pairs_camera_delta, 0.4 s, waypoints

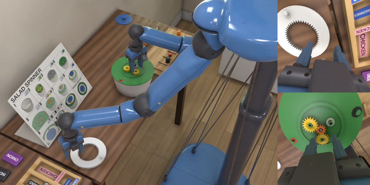R -13 -130 1883, -1 67 74, 79 -45 41, 42. L -287 266 1652, -1 67 74, -86 37 -34, 56. Base. Camera 1458, 0 -67 -74

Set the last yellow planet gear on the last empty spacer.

R: position x=+40 y=-66 z=+52 rotation rx=-0.1 ry=+10.3 rz=+11.0 grip=+13 | L: position x=+0 y=+0 z=+0
